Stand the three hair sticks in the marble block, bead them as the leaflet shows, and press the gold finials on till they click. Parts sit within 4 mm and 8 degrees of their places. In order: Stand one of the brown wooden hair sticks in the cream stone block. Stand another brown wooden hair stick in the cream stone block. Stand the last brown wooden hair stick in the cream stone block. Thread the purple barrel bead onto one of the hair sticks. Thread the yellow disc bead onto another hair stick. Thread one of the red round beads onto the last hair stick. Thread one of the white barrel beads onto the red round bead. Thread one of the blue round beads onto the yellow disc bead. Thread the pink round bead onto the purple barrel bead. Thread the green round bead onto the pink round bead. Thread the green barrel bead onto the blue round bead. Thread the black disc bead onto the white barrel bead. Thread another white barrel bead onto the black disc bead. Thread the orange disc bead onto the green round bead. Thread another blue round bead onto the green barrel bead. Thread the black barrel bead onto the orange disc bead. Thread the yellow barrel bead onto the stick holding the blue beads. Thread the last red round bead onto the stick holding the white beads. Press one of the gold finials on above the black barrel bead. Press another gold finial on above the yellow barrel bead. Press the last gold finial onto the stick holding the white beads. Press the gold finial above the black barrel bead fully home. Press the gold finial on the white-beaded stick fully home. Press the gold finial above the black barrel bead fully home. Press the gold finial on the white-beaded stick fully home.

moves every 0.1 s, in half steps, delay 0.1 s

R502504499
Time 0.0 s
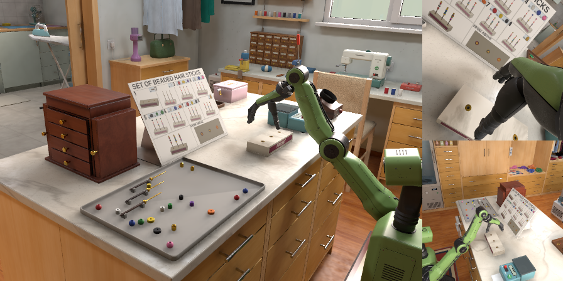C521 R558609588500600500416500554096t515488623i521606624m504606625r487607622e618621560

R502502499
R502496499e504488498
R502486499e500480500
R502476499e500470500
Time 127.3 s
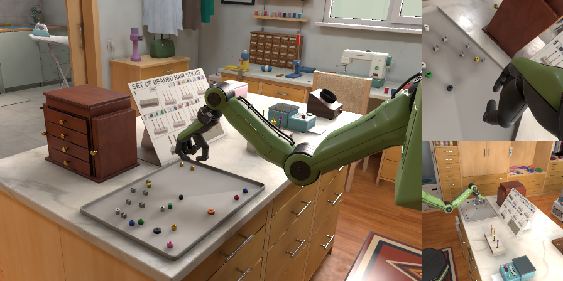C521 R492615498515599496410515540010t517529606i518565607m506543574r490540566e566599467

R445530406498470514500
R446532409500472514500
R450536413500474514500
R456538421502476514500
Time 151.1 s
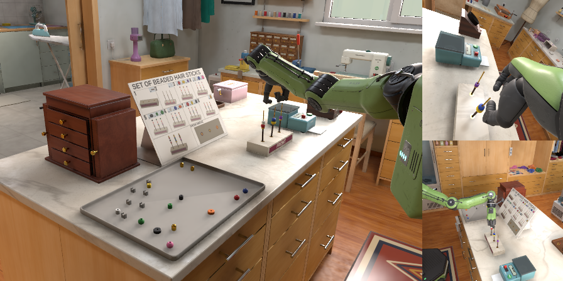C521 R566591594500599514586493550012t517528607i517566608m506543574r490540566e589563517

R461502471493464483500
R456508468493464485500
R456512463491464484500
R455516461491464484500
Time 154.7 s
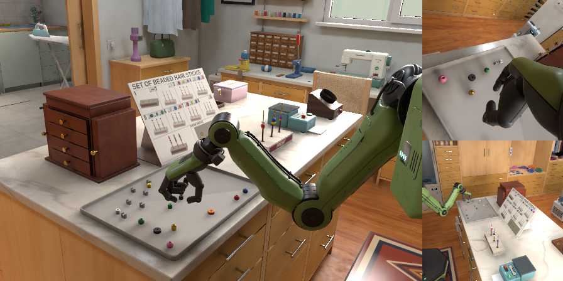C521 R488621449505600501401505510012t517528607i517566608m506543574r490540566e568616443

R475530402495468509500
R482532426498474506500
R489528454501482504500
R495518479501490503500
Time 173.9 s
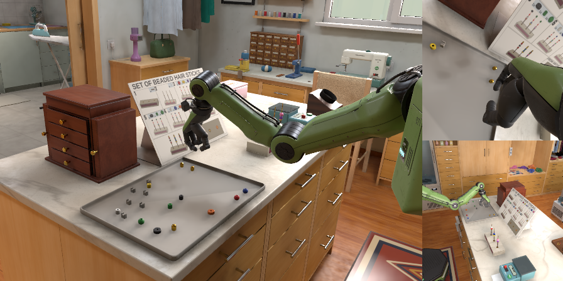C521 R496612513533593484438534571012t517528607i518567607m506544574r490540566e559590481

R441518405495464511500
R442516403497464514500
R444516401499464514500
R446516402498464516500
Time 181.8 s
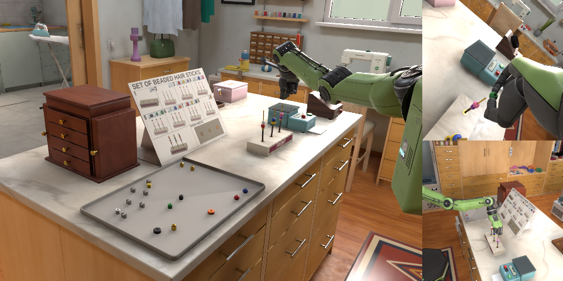C521 R580592610500600500548500588004t518533607i518558608m506545564r490542557e598557521

R495518505
R498518502
R500516500500502500500
R500516498
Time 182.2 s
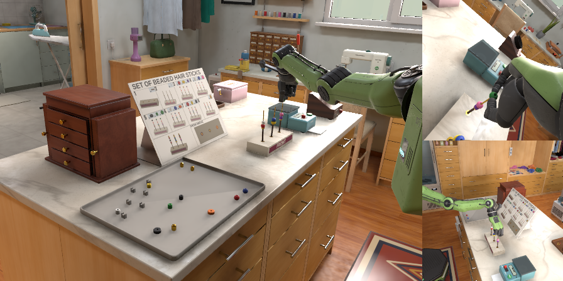C521 R579595611500600500547500588004t518533607i518558608m506545564r490542557e597557521

hold
R500506500
R500502500
hold
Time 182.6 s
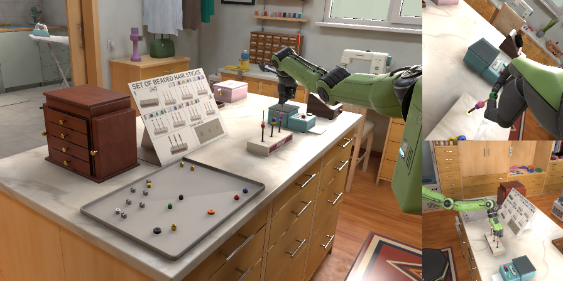C521 R579597611500600500547500588004t518533607i518558608m506545564r490542557e597558520

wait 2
R497512497500502500500
R495524497
R491534496
R490534498
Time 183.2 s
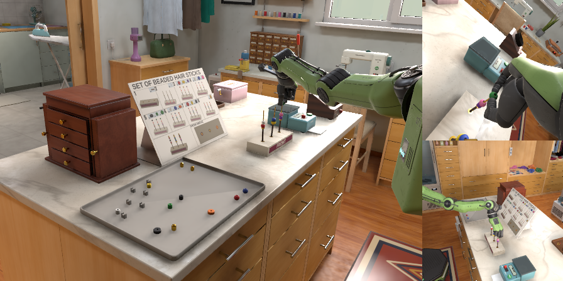C521 R578599610500600500548500588004t518533607i518558608m506545564r490542557e596559520

R492530498
R494522499
R498514500
R502508500
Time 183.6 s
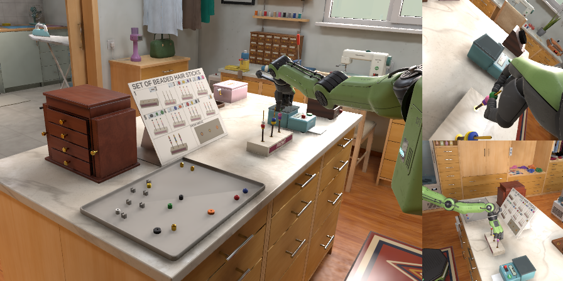C521 R577605610500600500548500588004t518533607i518558608m506545564r490542557e595561519

hold
R502502500
hold
hold
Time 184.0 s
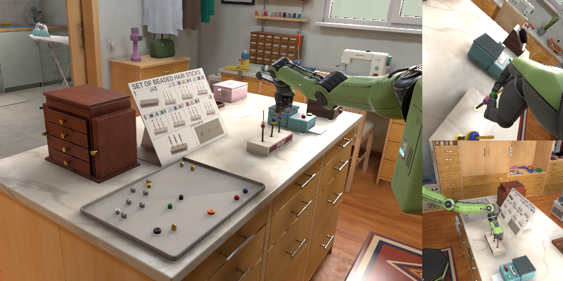C521 R577605610500600500548500588004t518533607i518558608m506545564r490542557e595560519

Ri501497498
R500500500t500501500i500499500
R500498498t500499500i500501500
R500494498t500497500i500502500
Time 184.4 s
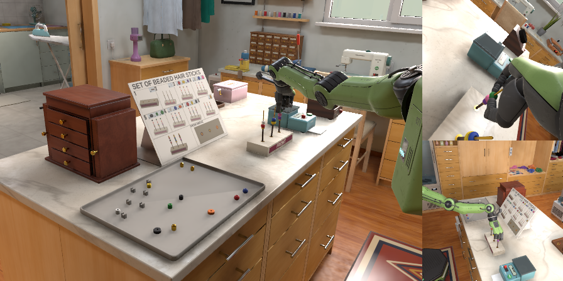C521 R577605610500600500548500588005t518532607i518559608m506545564r490542557e595560520

R500480500t500496500i500503500
R498462500500498500500t500496500i499504500
R497446497500494498500i499505500m500499504r500499504
R492440490499490496500m500499507r500498506
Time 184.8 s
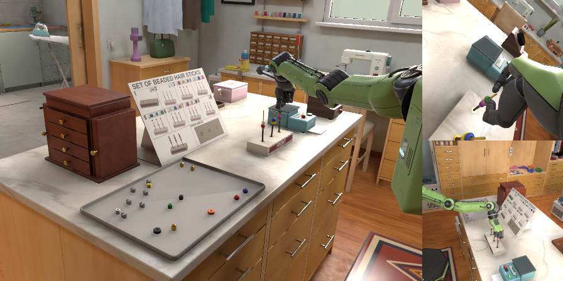C521 R577598610500600500546500589011t518528607i518564608m506544565r490542558e596559520

R470452471496482489500m500499507r500498506
R446472449491476484500m500500505r500499505
R427496432486470480500m500500503
R419510422484470482500
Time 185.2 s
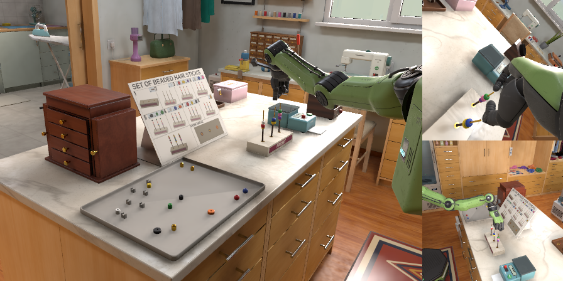C521 R568590601511599496531500595012t518527607i517566608m506543573r490540565e594562519

R418520418483470484500r500500501
R420524417485470486500m500500501
R422528417486470489500
R422528417486470491500
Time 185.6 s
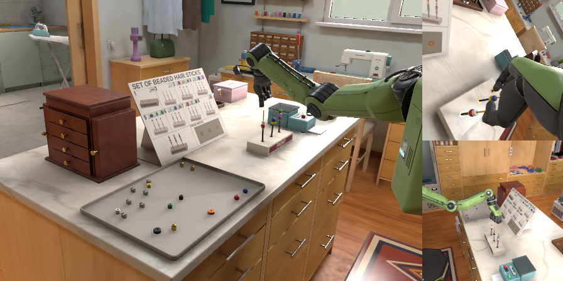C521 R551595583523597490510508599012t518527607i517566608m507543574r490540566e587570514

R425530415486468491500
R427530414487468493500
R427530412489468495500
R428530410490468498500
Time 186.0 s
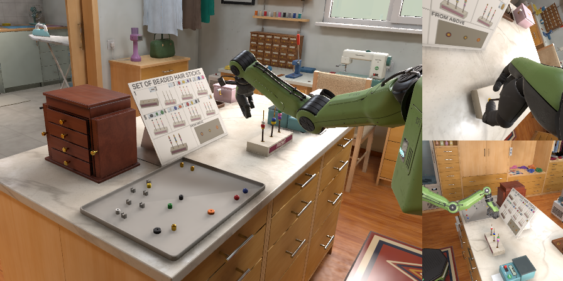C521 R536600565531594488488517598012t518527607i517566608m507543574r490540566e581578508

R430530410492466498500
R432530409492466500500
R432528409493466503500
R433526407493466505500
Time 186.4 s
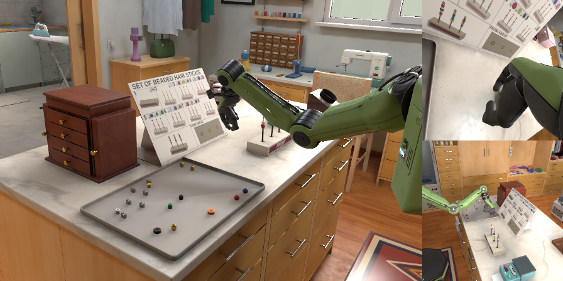C521 R522606546534594491464521591012t518527607i517566608m507543574r490540566e575587499

R433526405493466505500
R435526406494466507500
R437526404496466509500
R438524402495466511500
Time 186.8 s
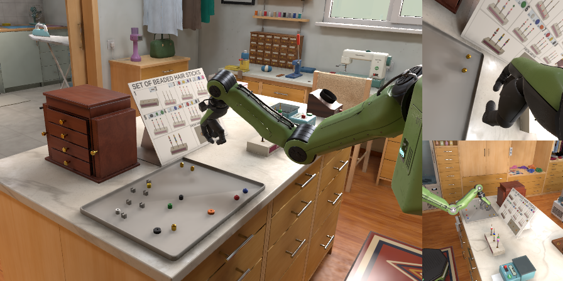C521 R509611527531595496442522578012t518527607i517566608m507543574r490540566e570595489

R438526400495468513500
R440524401495468513500
R443526399495468515500
R443524399494470517500
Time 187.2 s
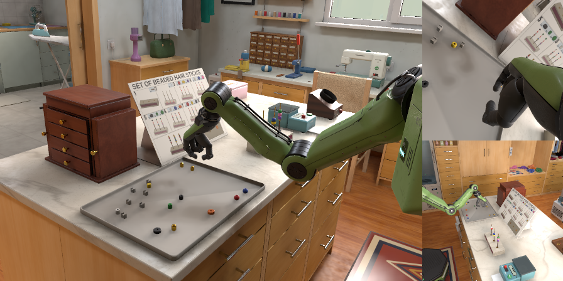C521 R497616506523597500423518561012t518527607i517566608m507543574r490540566e567602476

R445526397496470520500
R449528398496470520500
R452532403496472520500
R457536410496476520500
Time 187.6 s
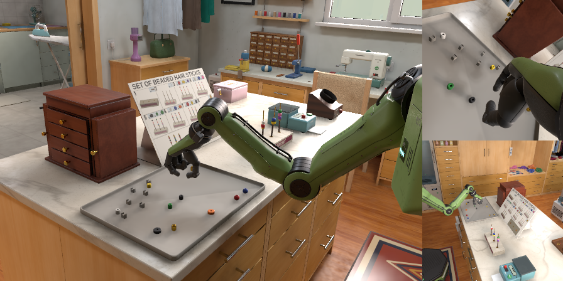C521 R486622486509600500410508543012t518527607i517566608m507543574r490540566e566608463

R468536431498480516500
R481532455499486512500
R491522477501492506500
hold
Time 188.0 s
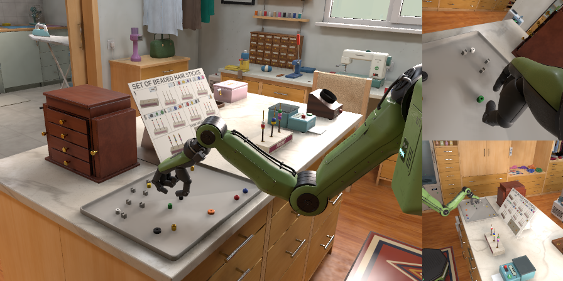C521 R481628475501600500405500533012t518527607i517566608m507543574r490540566e568612455

hold
hold
R497518493
R494534488500496500500
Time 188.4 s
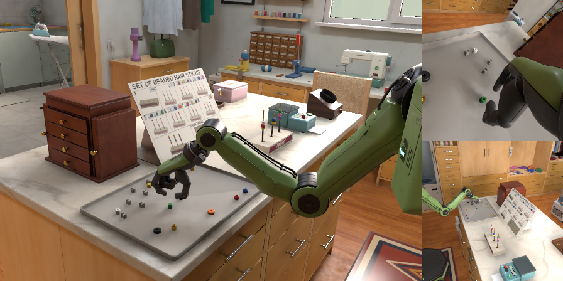C521 R481629475500600500405500532012t518527607i517566608m507543574r490540566e569612455

R494542490
R497536497
R500524500
hold
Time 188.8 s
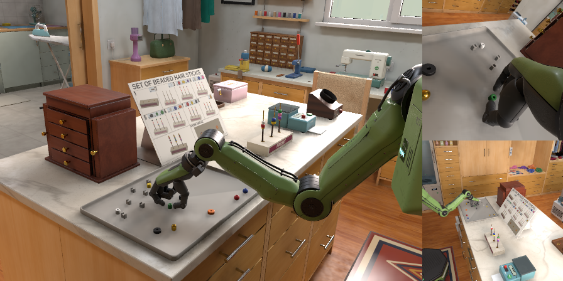C521 R480636474500600500405500530012t518527607i517566608m507543574r490540566e570613453

hold
R500502500500500500500t500505500i501495500
hold
Ri501495500
Rt500502500i501495500
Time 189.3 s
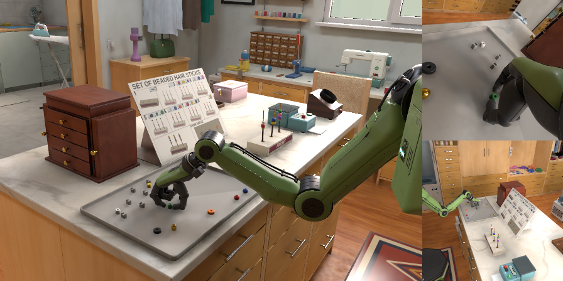C521 R480636474500600500405500530006t518531607i518562608m507543574r490540566e570614453

Ri500495500
Rt500502500i500495500
Rt500499499i500499499
Rt500502498i500498498m500500499r500500499
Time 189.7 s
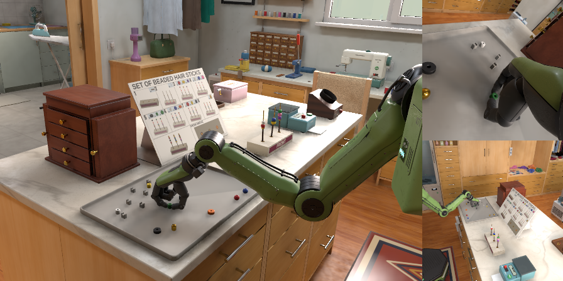C521 R480636474500600500405500530003t518533607i518557609m507543574r490540566e570613453

R500500498t500503497i500497497m500500497r500500497
R500482498t500504498
R502462502500502500500i501496499m500500497r500500497
R509446525497512497500m500500497r500500497
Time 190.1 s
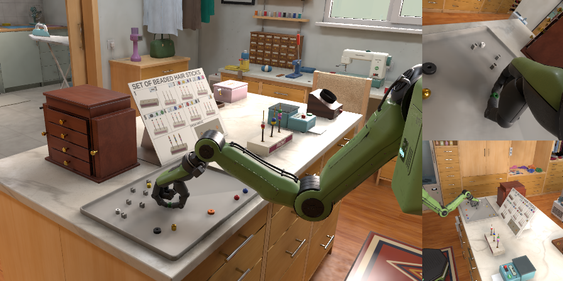C521 R480633474500600500405500530001t518534606i518557607m507543572r490540563e569613454

R520444548496522491500m500500497
R531450573496530489500t500502499m500500497r500501497
R540462587501532486500
R547470593503532486500i500496498m500500497r500501498
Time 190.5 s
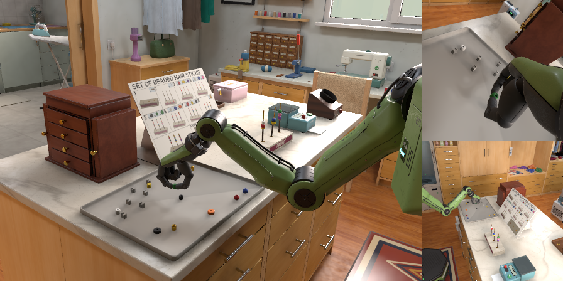C521 R485622485506600498412506546001t518534606i519557608m507543568r490541560e567608464

R550474595503532486500
R552478596503534486500m500501498r500501499
R554478596505534489500
R557478595505534489500
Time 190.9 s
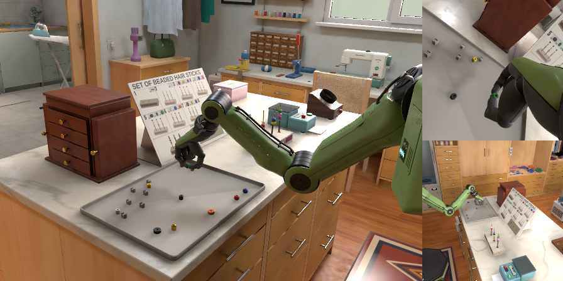C521 R495616504515599497426513566001t518534606i518557608m507544565r490542558e569603477

R557478593505534489500
R557478593506534491500
R559478593506536493500
R561476592506536493500
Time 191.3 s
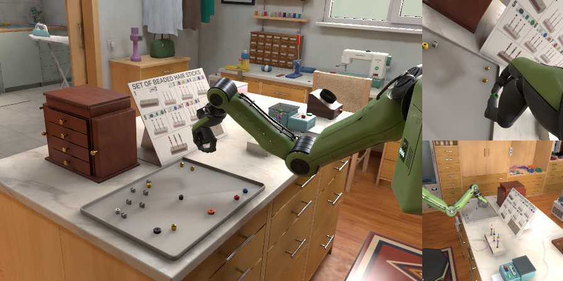C521 R507611524521598496446515583001t518534606i518557608m507544565r490542558e573597489

R564476590507536495500
R565476586507536495500
R565476584507538497500
R566474582506538499500
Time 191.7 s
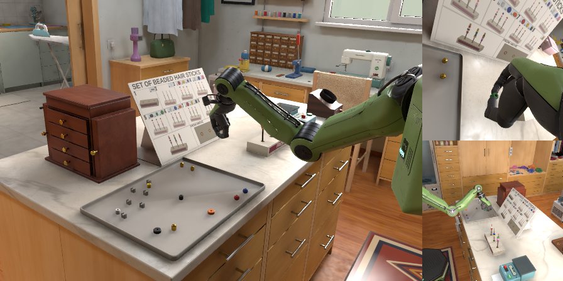C521 R520606542523597494470512595001t518534606i518557608m507544565r490542558e578590499

R568474581508538500500
R569474577508536500500t500502499i501495497
R567474575508536502500
R566474570507536504500
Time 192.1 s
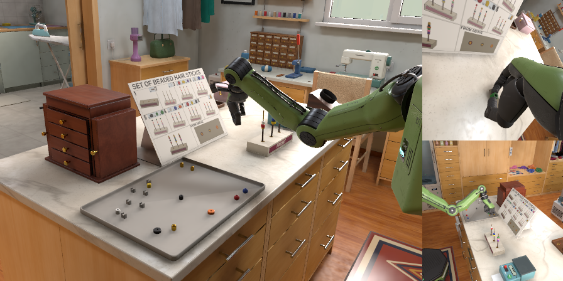C521 R533600559521598493497508600001t518534606i518557608m507544565r490542558e584582507

R567474566507536504500
R570476563507536504500
R570476561509538506500
R569478558509538506500
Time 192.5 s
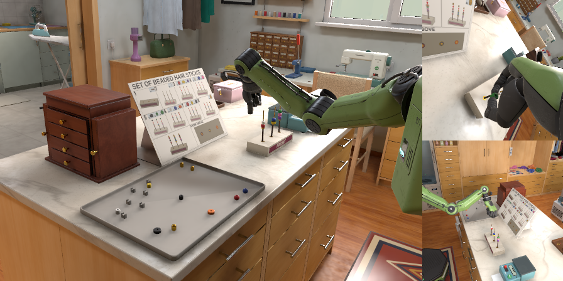C521 R547594573516598493524503597001t518534606i518557608m507544565r490542558e589575513

R567480558508536508500
R565484556508534508500
R564488551510534508500
R561496547510534510500
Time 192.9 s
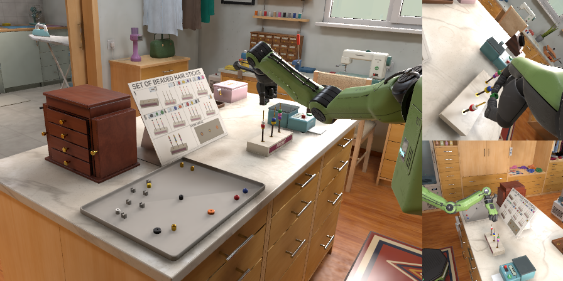C521 R560590586508600495548500587001t518534606i518557608m507544565r490542558e594568517

R552504540508532510500
R537512529506524508500
R523514517503516505500
R511512507502508502500
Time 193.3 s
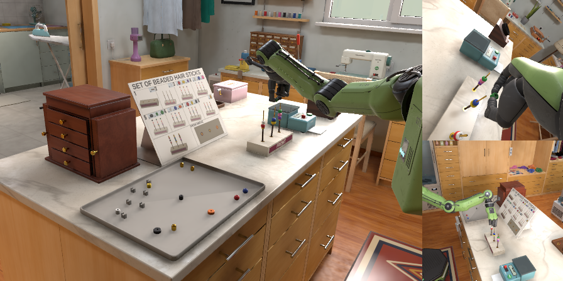C521 R569591594501600499565500576001t518534606i518557608m507544565r490542558e596565519

hold
hold
hold
R498510502500496500500
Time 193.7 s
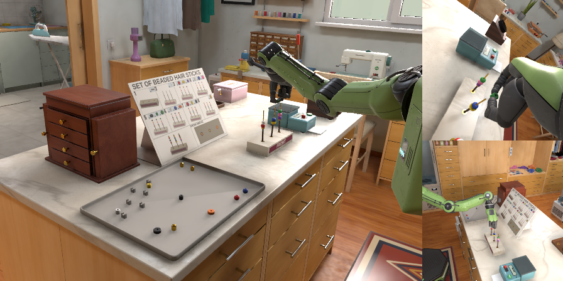C521 R570592595500600500567500574001t518534606i518557608m507544565r490542558e596565519

R493518505500494500500
R493520505
R498516502t500501500
R500516500500502500500t499500500i501497498m500500501
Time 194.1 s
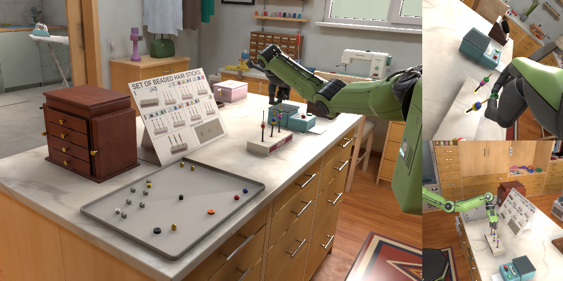C521 R569594596500600500565500576001t518534606i519557608m507544565r490542558e596566518

R500516498m500500502r500500501
R500510498500502500500t500501499r500499502
Rm500500502
hold
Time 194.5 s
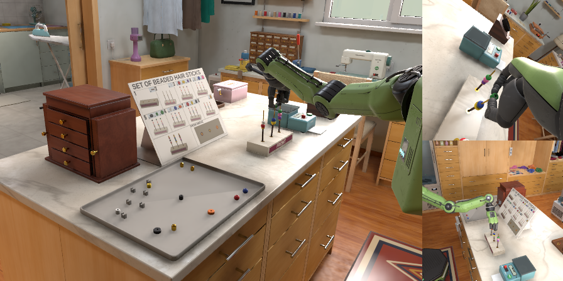C521 R569597596500600499566500575002t517533607i519557608m507544567r490542559e595567518

hold
R498514500
R494528501500498500500
R489538502
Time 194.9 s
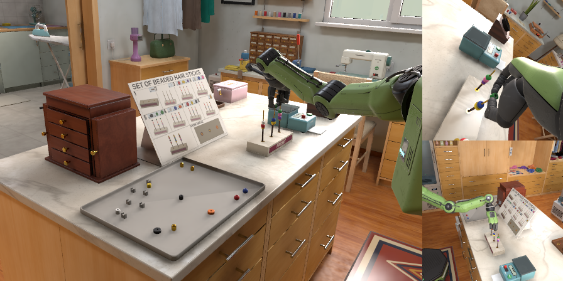C521 R569598596500600500566500575002t517534606i519557608m507544568r490541560e595568518

R489538502500496500500
R492534500
R494526499
R498516500
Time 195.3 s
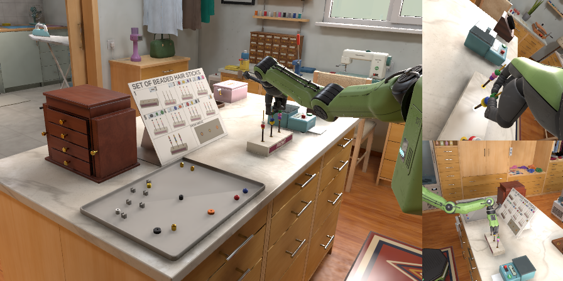C521 R567605596500600499564500577002t518534606i519557608m507544568r490541560e594570517

R502510500
hold
hold
hold
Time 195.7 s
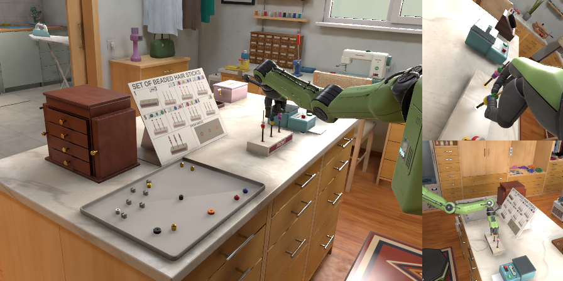C521 R567607596500600499564500577002t518534606i519557608m507544568r490541560e594570516

R500500500i500498499
R500498500t500500499i500499500
R500498498t500498500i500502500
R500494498t500496501i500503500
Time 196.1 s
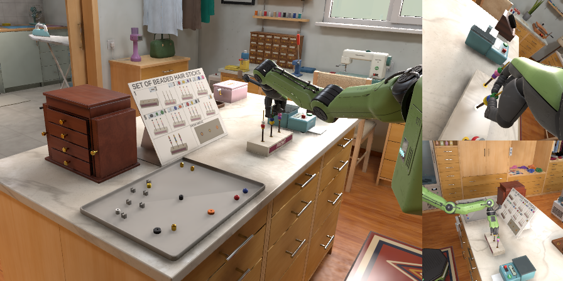C521 R567606596500600499564500577003t518533606i519558608m507544568r490541560e594570517

R500480498500498500500t500496500i500504499
R500464500500496500500t500493500i499509500m500500502r500500502
R500448500500494500500t500496500m500499504r500499504
R499442496500490498500m500499505r500499505
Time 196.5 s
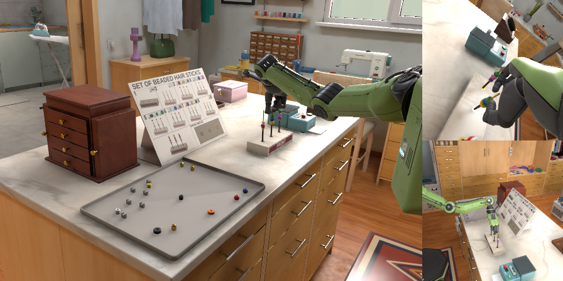C521 R567599596500600499562500578014t517526606i518566608m507544570r490541562e594568517

R487448485501482494500i499502500
R472464471500474490500m500500502r500500502
R453484455499468487500m500500501r500500501
R439502441495466487500
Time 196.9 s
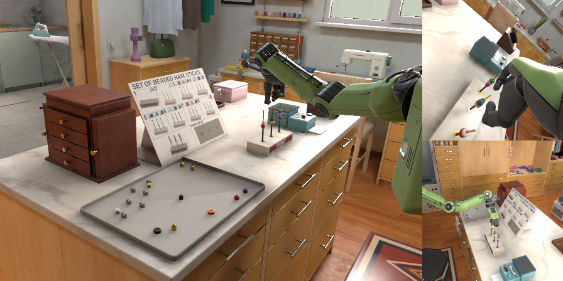C521 R562591591506600500548496588014t518526607i517568608m507543573r490540565e595569517

R431516431492464488500m500500501
R430522427492464490500
R429528423492464492500
R428530420491464494500
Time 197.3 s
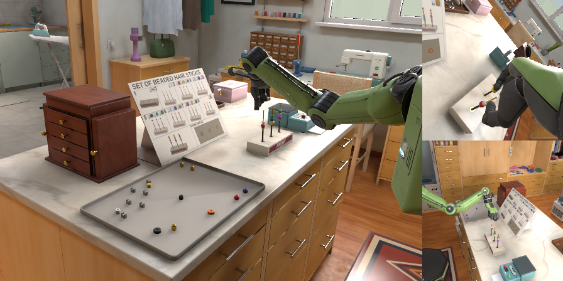C521 R547594576515599498523498597015t518526607i517568608m507543574r490540566e591577513

R428530418491464496500
R431530417493464496500
R431528417492464498500
R433528415492464500500
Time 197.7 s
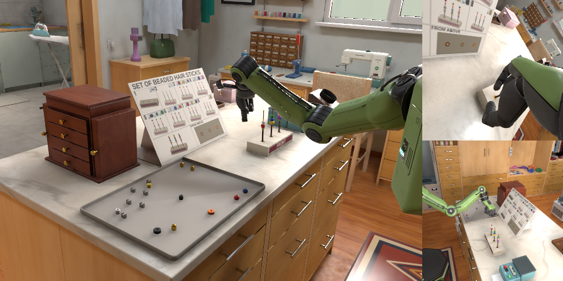C521 R533600558518598498497503600015t518526607i517568608m507543574r490540566e586585506

R434528411492466500500
R436528410491466502500
R438526410493466505500
R441524409493468505500
